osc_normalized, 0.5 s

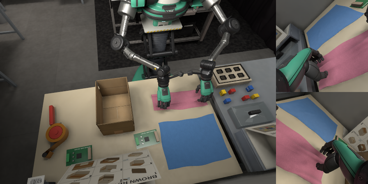R 575 -114 851, -12 0 -99, 99 -1 -12, 39, tips 15 20 125, 21 74 125, 4 74 125, -12 75 122, -27 77 109. L 572 114 850, -13 1 -99, -99 0 13, 40, tips 14 -19 124, 21 -74 125, 4 -74 125, -12 -75 122, -27 -76 109. Base. Camera 983 -354 1711, -50 9 -86, 17 99 0

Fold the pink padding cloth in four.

[-0.225, -0.001, -0.119, -0.001, 0.008, 0.000, 0.18, 0.000, 0.000, 0.000, 0.000, 0.000, 0.000, 0.000, 0.000, 0.000, 0.000, 0.000, 0.000, 0.000, 0.000, 0.000, -0.219, 0.000, -0.117, -0.009, 0.002, 0.002, 0.17, 0.000, 0.000, 0.000, 0.000, 0.000, 0.000, 0.000, 0.000, 0.000, 0.000, 0.000, 0.000, 0.000, 0.000, 0.000, 0.000, 0.000, 0.000]
